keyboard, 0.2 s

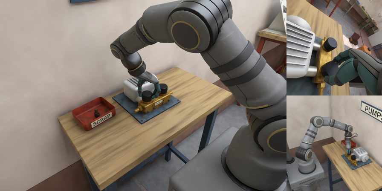R 9 421 586, -14 99 -1, 99 14 7, 35, tips 12 16 104, 18 64 105, 4 63 105. Base. Camera 1325, -1 59 81, 100 1 0

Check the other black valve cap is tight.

> e6 x15 thumb 1 4 -2 index 0 -2 0 middle -1 -1 -1
